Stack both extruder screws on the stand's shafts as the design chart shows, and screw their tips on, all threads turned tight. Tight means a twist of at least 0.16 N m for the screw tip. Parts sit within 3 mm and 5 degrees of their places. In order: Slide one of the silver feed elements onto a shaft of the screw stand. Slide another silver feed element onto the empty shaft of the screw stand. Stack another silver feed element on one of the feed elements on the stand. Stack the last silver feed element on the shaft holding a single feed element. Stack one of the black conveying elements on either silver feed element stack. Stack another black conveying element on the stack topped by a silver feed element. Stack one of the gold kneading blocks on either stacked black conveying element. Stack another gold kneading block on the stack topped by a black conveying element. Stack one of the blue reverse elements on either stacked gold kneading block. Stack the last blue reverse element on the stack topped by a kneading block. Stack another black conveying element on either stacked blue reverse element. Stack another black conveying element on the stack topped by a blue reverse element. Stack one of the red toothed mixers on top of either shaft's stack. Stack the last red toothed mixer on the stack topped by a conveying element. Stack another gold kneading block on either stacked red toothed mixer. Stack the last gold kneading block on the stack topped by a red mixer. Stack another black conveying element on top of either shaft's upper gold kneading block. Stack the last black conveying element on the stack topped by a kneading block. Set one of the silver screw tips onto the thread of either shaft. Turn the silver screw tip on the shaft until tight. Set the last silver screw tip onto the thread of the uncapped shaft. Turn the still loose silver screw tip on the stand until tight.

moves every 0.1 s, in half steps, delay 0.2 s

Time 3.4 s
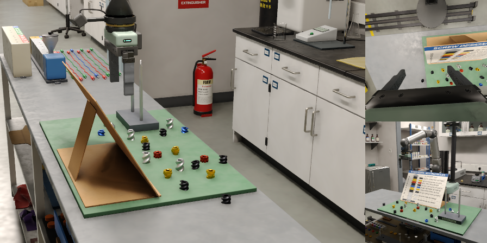C519 R466588578500600500466500594110e379506574

hold
R500494500
R500482500e500482500
R500466500e500464500
R500454500e500456500
R500450500e497458499
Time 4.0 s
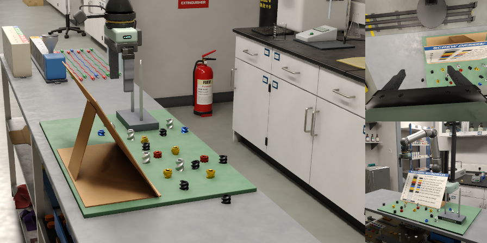C519 R466584578500600500466500594110e379502574

R500452500e498460501
R500458500e500460500
R500462500e500460500
R499464498e502460499
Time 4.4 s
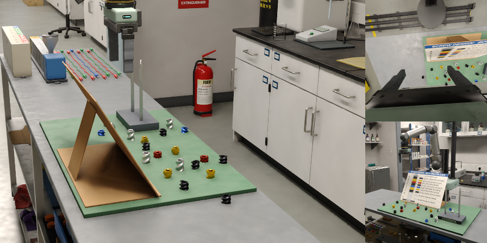C519 R466573578500600500466500594110e378493574

R500474500e504460500
hold
hold
hold
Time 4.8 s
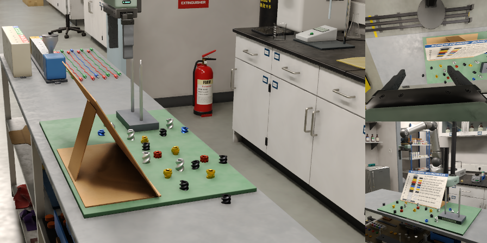C519 R466568578500600500466500594110e379485574

hold
R500498500
B500501500
B500507500
B500517500
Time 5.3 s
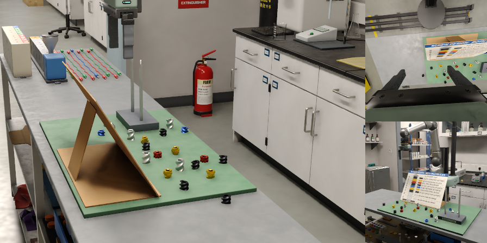C519 R466568578500600500466500594110e379485574

B500530500
B500541501
B500549501
B500556501
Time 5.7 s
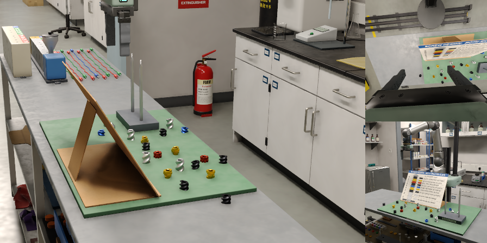C519 R462568589500600500466500594110e375485585

B500561501
B500565501
B500565501
B500563501
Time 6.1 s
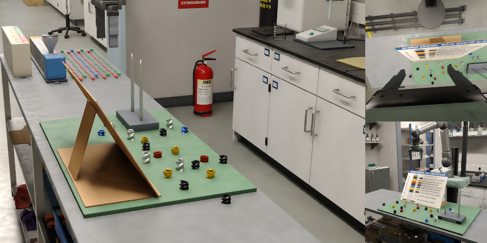C519 R454568611500600500465500594110e368485603

B500559500
B500553500
B500545501
B501536501
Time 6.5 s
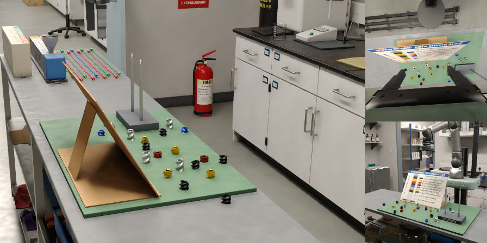C519 R444568640500600500465500594110e357485634

B501525500
B499514500
hold
hold
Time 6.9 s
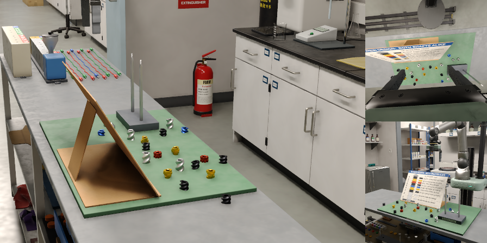C519 R439568651500600500465500594110e352485646

hold
hold
hold
hold
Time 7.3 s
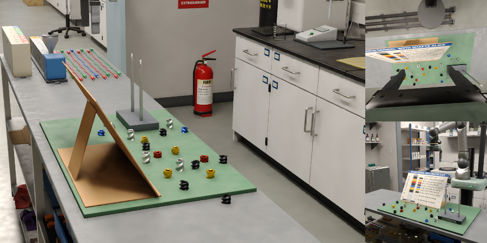C519 R439568651500600500465500594110e352485645

R510522498498498505460
R520546496496494510460
R535574495492490518460
R541590490490488523465
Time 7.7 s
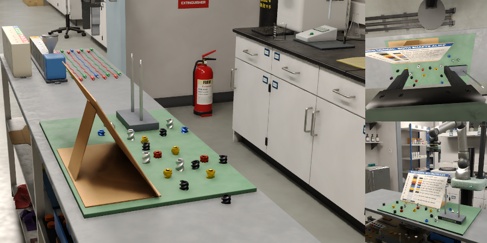C519 R442573650496600498463500593070e358487647

R548604490489488526500
R550608491489488526500
R550608491486486525500
R549608489486486525500
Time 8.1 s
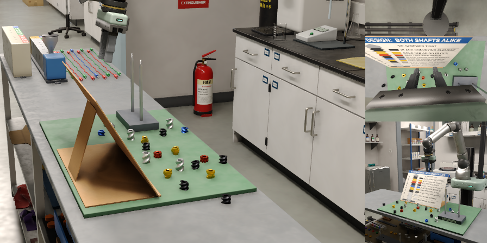C519 R452594648478597489455500589035e383498652

R549608489486486525500
R549610489484486524500
R550610491484486524500
R550606491484486524500
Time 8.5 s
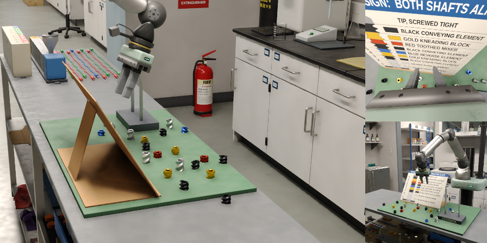C519 R463618646461589475445500584035e408520658

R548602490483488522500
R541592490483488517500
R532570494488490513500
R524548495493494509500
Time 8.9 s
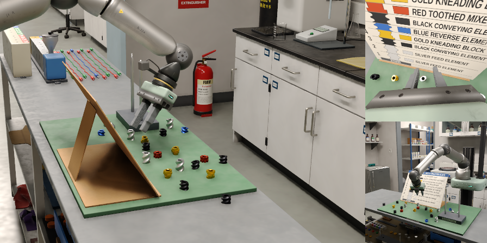C519 R473640644450577460438500578035e423551662

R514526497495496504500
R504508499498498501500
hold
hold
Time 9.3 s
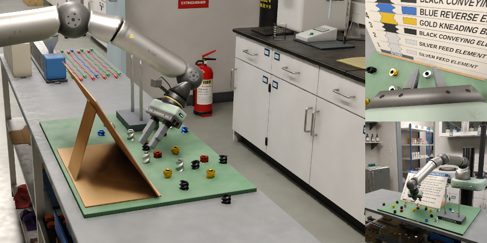C519 R476647643448573456435500576035e426563662

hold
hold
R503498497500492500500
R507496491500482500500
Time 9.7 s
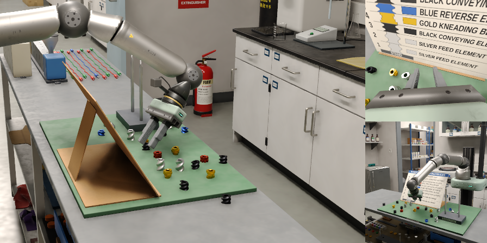C519 R476647643448573456435500576035e426563662

R512494487500472500500
R517494483500464500500
R518494480500458500500
R517494478500456500500
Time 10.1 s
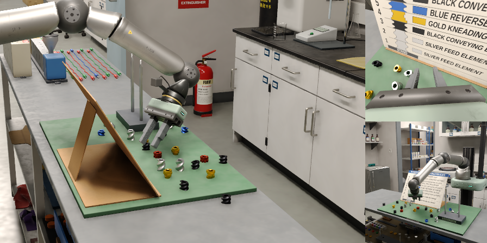C519 R479646641458573447422500562035e425559665

R517496478499454498500
R517500478499454498500
R518502480500456500500
R519504482500456500500
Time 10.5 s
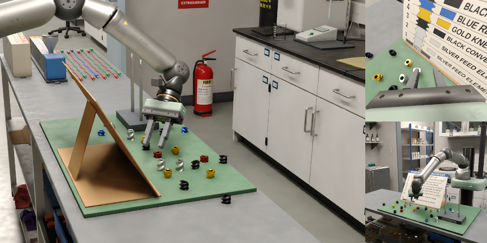C519 R482645636479573435405500532035e422550668

R519504482500458500500
R515504483500462500500
R512506487500470500500
R509504490500480500500
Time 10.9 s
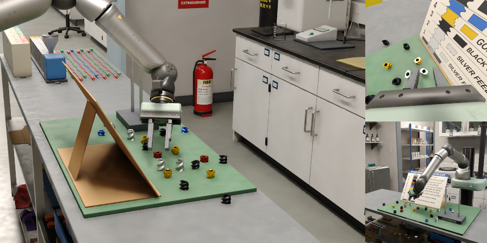C519 R486646632499573432400500501035e419544669

R505502496500490500500
hold
hold
hold
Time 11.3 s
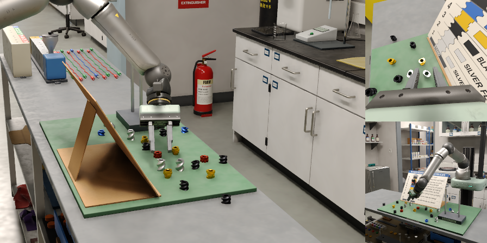C519 R487647631506573432400500491035e418542669

R499512498
R499524498
R501534497
R501538497
R499534498
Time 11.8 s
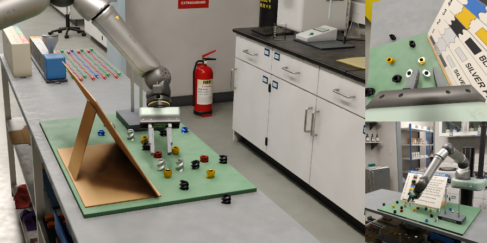C519 R487650630506573432400500491035e419545669

R500526500
R500516500
R500508500500500500465
R500502500
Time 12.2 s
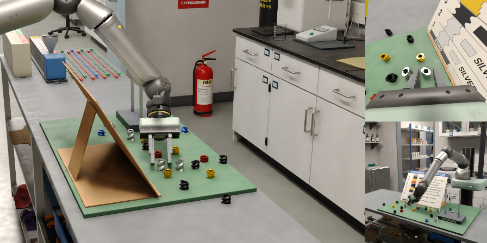C519 R487657630506573432400500491035e421550670

hold
hold
R501498502
R499484503
R498464505500498500500
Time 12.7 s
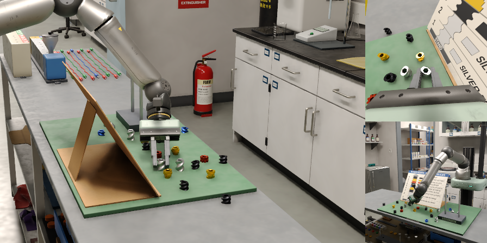C519 R487658630506573432400500491022e421550670

R489440515500496500500
R482424531500496500500
R472416550500494500500
R464418566500492500500
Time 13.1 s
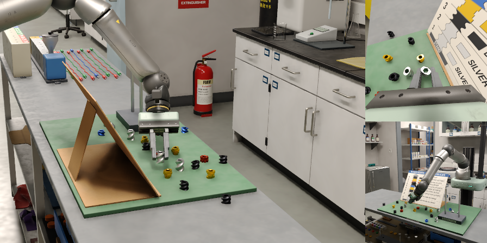C519 R486648633507573432401500489022e416539671

R459424576498490501500
R457432582498490501500
R457438586500490500500
R456442591500490500500
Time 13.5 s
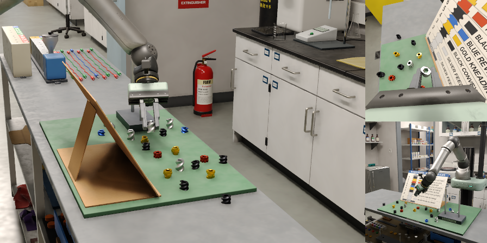C519 R478631648512573433402500482022e404524678

R458448594500490500500
R459452596501490502500
R461454597501490502500
R465456602500490500500
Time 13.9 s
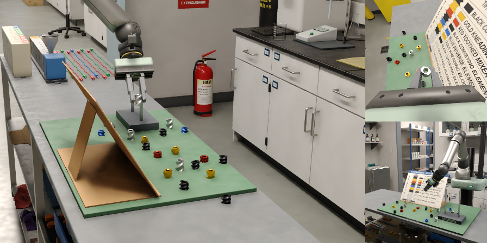C519 R468618668518573434403501474022e393515683

R470458604498490501500
R473460605498492501500
R480464607500492500500
R487466608500492500500
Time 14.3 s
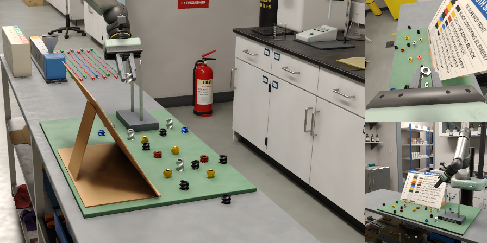C519 R461609690522573436406500467022e385513689

R494468610500492500500
R503472611500492500500
R511476610500492500500
R520480604500492500500
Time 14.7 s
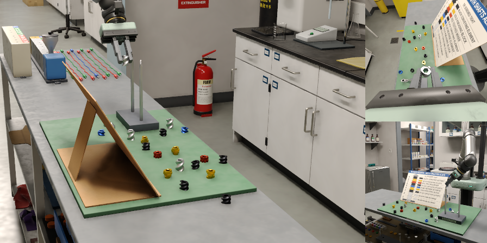C519 R458601714526573437408500462022e384519697

R522486584500494500500
R521492558499496498500
R514494529
hold
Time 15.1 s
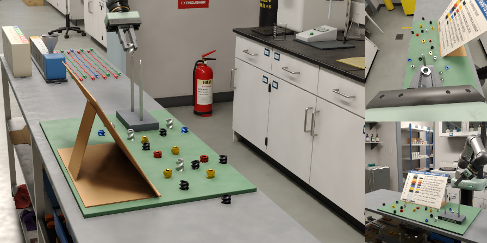C519 R462597735529573438410499457022e387532706

hold
R500500500
hold
R496502510
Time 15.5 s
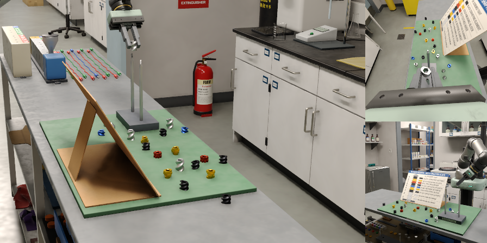C519 R463597737530573438410500457022e387533707

R492506518
R491510516
R495514509
R497520503
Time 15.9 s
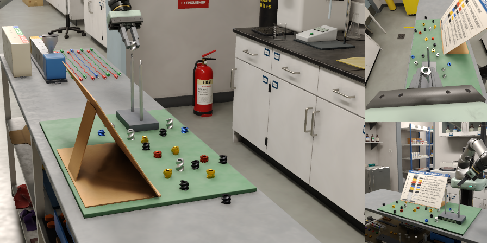C519 R462598740530573438410500457022e387535709

R499526503
R500530500
R502534499
R502540499
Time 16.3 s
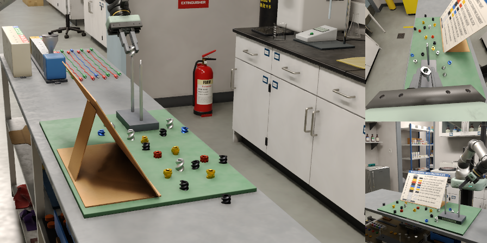C519 R461603740530573438410500457022e388537710

R500548500
R500560500502500499500
R500574500
R500584500
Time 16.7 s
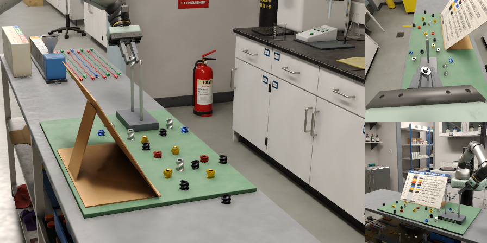C519 R461614740530573438410500457022e389541711

R500588500
R500590500
R500588500
R500578500
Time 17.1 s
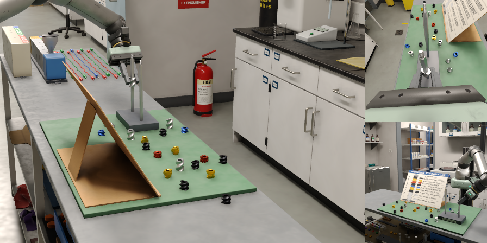C519 R461631740530573438410500457022e390548713

R500566500
R501550502
R500536500
R500520500
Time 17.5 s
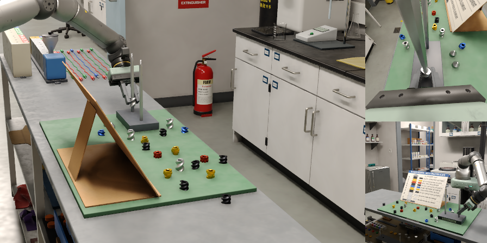C519 R461647740530573438410500457022e392559716

R500508500500500500513
hold
hold
R500500500
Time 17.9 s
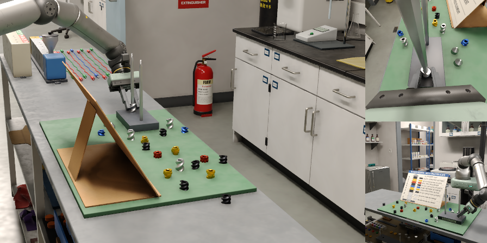C519 R461651740530573439410500457035e393563716

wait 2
R490494517500498500500
R475486534500496500500
R448474527500494500500
R432466501500494500500
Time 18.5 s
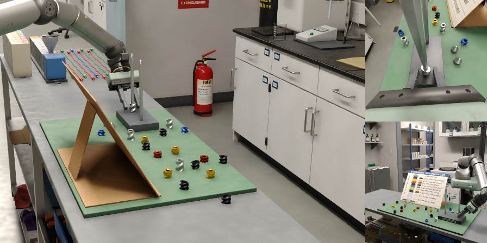C519 R460650743530573439410500456035e392563717

R439466455
R459476413
R483486386
R498492382
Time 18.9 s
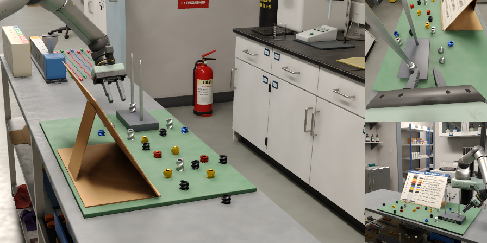C519 R447644738533573440412501453035e385549717

R514496383499502503500
R523498385
R533500388500502500500
R540500389
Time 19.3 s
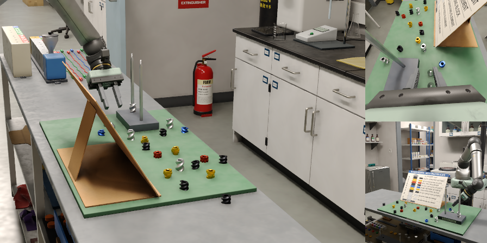C519 R449642710532573440411500453035e386530706

R545502392
R551504396
R556506398
R557506400500498500500
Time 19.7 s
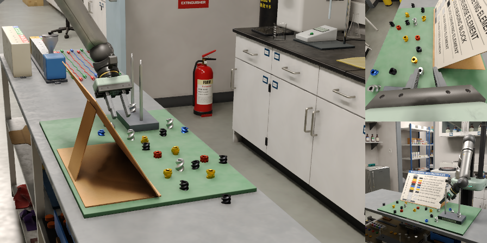C519 R459643686531573440411500454035e392527697

R561506400
R565506403500498500500
R570506405
R571506407500496500500
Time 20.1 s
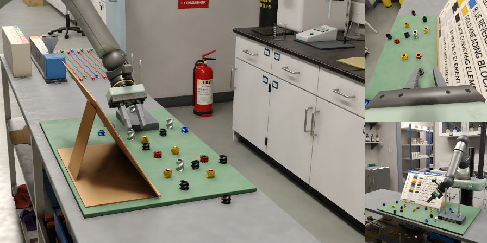C519 R472644664532573440412500453035e401528688

R573508408
R573508413499496498500
R571508418
R566506427
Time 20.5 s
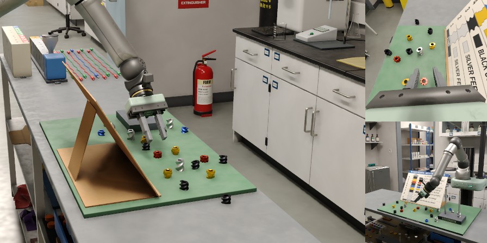C519 R487645646533573440412500452035e408532680

R552506443500498500500
R536504462
R519500482
hold
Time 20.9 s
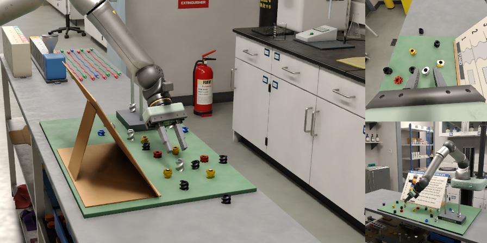C519 R500647631534573441413500450035e417539668

hold
hold
R500512500
R498524501
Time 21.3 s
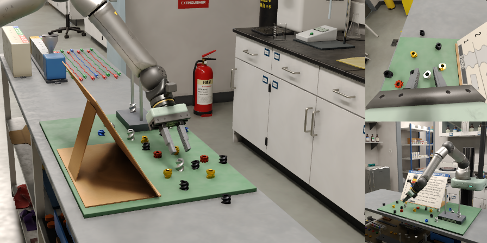C519 R501647631534573441413500450035e417540668

R498534501
R498538501
R500534500
R501526502
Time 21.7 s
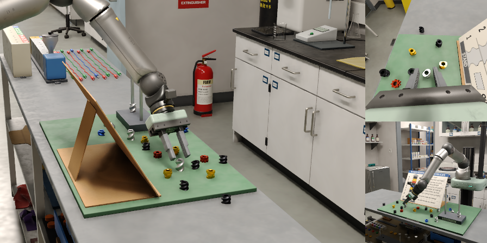C519 R501654631534573441413500450035e419544669

R500516500
R500508500500498500465
hold
hold
